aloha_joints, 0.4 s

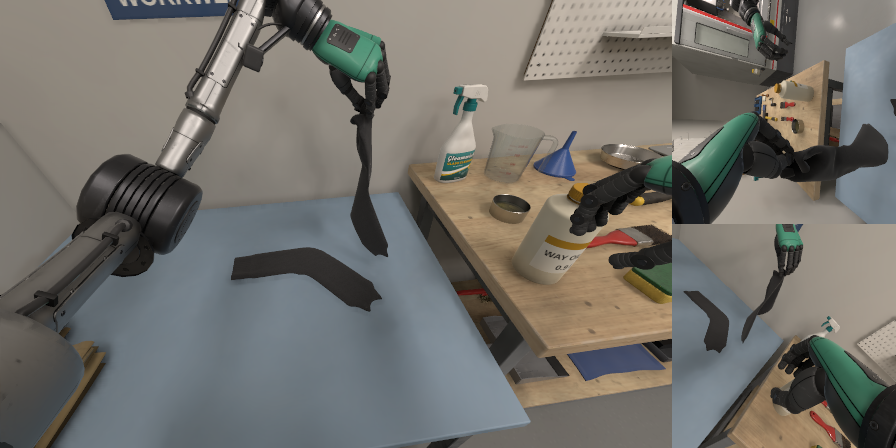R joints 67 96 -40 137 98 -51 12, 411 -213 1112, 21 15 -97, 79 55 26, 30, tips 15 24 124, 21 69 125, 4 69 125, -13 70 122, -28 72 109. L joints 86 19 -31 65 84 -94 -82, 621 86 1184, 51 -21 -83, 34 94 -2, 0, tips 16 -40 124, 21 -52 126, 3 -47 125, -13 -47 121, -28 -49 109. Torso joints 253. Base. Head 14 33. Camera 137 22 1316, 75 20 -63, 24 -97 -3
[1.508, 0.336, -0.536, 1.138, 1.468, -1.648, -1.425, 0.00, 0.016, -0.040, 0.124, 0.021, -0.052, 0.126, 0.003, -0.047, 0.125, -0.013, -0.047, 0.121, -0.028, -0.049, 0.109, 1.177, 1.667, -0.700, 2.383, 1.708, -0.885, 0.203, 0.31, 0.015, 0.024, 0.124, 0.021, 0.069, 0.125, 0.004, 0.069, 0.125, -0.013, 0.070, 0.122, -0.028, 0.072, 0.109, 0.253, 0.000, 0.000, 0.000, 0.244, 0.574]

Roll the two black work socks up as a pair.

[1.535, 0.306, -0.550, 1.105, 1.509, -1.733, -1.559, 0.00, 0.022, -0.081, 0.099, 0.019, -0.025, 0.112, 0.006, -0.035, 0.118, -0.013, -0.047, 0.121, -0.028, -0.050, 0.109, 1.177, 1.666, -0.700, 2.382, 1.708, -0.886, 0.204, 0.31, 0.015, 0.024, 0.124, 0.021, 0.069, 0.125, 0.004, 0.070, 0.125, -0.013, 0.070, 0.122, -0.027, 0.073, 0.109, 0.253, 0.000, 0.000, 0.000, 0.244, 0.574]
